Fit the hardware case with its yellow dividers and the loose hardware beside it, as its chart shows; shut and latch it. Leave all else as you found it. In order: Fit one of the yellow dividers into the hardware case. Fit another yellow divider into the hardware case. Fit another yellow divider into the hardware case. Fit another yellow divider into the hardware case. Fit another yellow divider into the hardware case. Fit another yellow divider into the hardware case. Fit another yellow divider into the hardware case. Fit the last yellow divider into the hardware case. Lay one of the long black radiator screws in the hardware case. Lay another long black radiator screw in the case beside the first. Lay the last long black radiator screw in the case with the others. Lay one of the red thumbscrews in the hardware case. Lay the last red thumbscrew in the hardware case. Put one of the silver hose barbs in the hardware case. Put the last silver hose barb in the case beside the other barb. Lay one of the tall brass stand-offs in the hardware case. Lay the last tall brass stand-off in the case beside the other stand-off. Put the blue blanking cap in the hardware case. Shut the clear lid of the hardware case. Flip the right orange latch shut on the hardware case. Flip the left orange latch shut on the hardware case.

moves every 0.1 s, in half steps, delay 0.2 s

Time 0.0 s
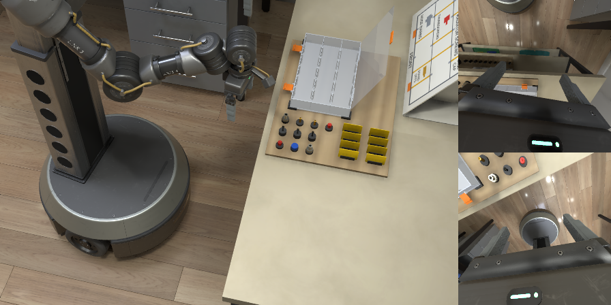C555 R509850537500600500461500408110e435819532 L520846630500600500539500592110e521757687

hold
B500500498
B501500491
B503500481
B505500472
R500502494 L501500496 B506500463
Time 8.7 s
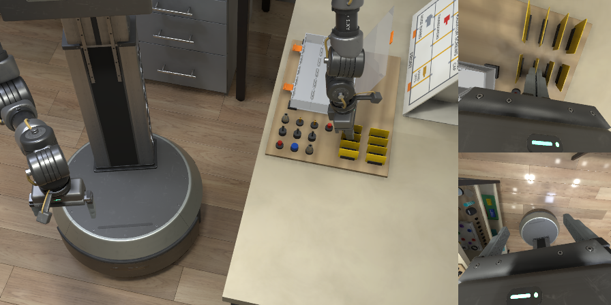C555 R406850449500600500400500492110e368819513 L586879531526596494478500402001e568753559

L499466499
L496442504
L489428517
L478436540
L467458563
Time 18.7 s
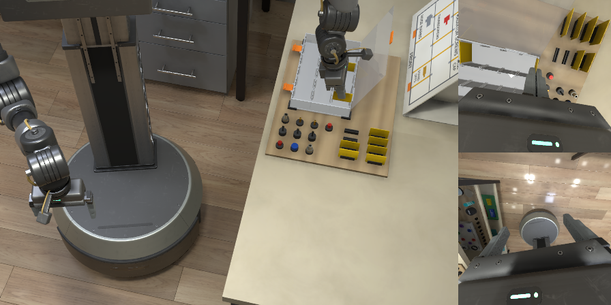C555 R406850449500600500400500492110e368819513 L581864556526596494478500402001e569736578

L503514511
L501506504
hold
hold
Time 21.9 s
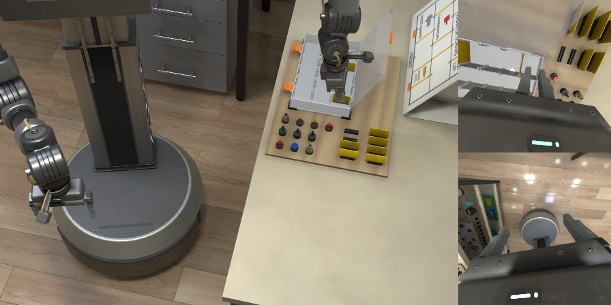C555 R406850449500600500400500492110e368819513 L580867552520598495478500402016e569739576

L517500391504500518500
L521506404504500515500
L522514421503500511500
L516522449502500507500
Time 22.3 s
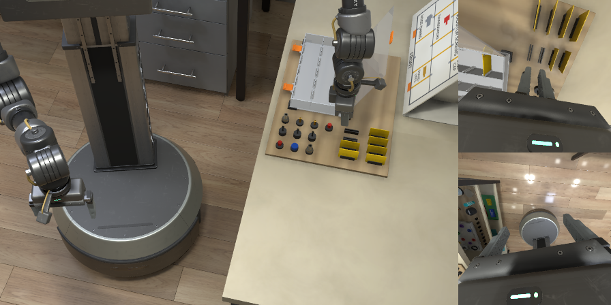C555 R406850449500600500400500492110e368819513 L582868531508600498478500402016e569748568

L510524473
L503516491
hold
hold
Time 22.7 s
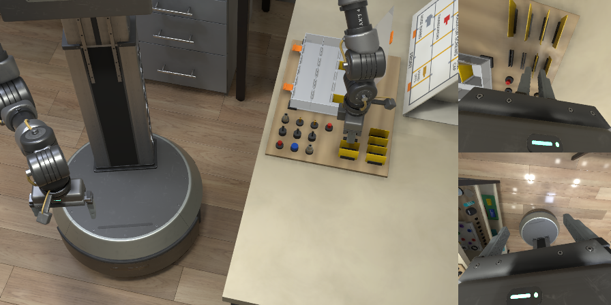C555 R406850449500600500400500492110e368819513 L584872523505600499478500402016e568755563

L500500500
hold
hold
hold
L500506500
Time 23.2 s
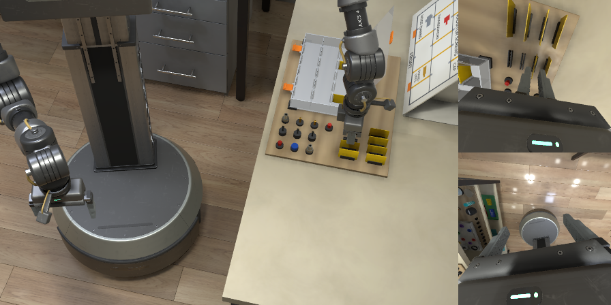C555 R406850449500600500400500492110e368819513 L585872523505600499478500402016e568755562

L500516500
L499526501
L500532500
L500526500
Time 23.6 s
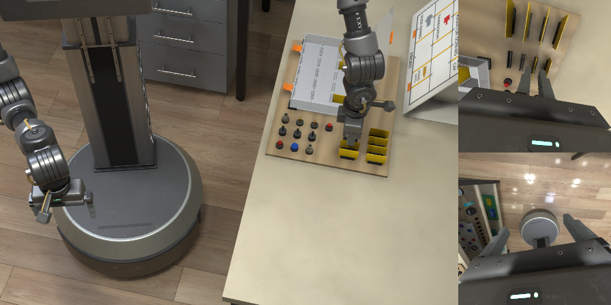C555 R406850449500600500400500492110e368819513 L585875523505600499478500402016e567757561

L500518500
hold
hold
hold
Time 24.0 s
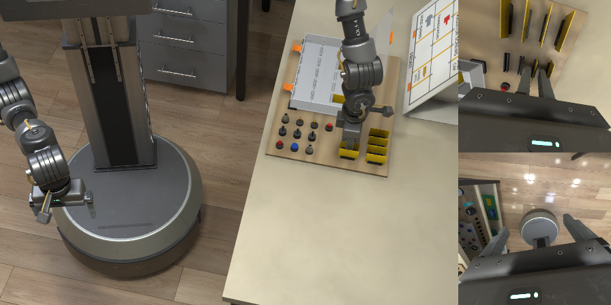C555 R406850449500600500400500492110e368819513 L585879523505600499478500402016e566760560

L499500501500500500484
hold
L500500500
hold
hold
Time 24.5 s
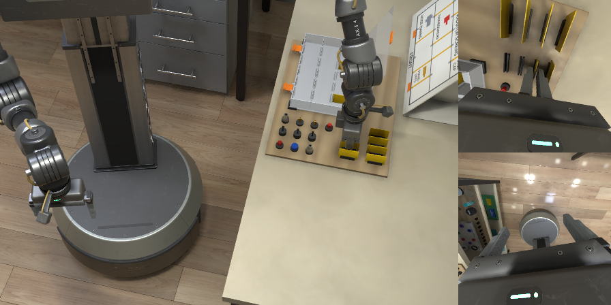C555 R406850449500600500400500492110e368819513 L585879523505600499478500402001e566760560

hold
L499484501
L499466501
L499442507
L495428514
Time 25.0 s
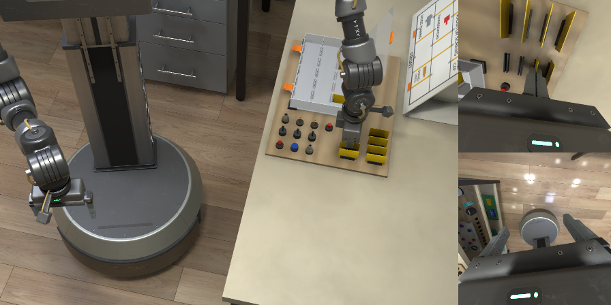C555 R406850449500600500400500492110e368819513 L585877523505600499478500402001e567758561

L491434530
L484456551
L480480578
L482494599
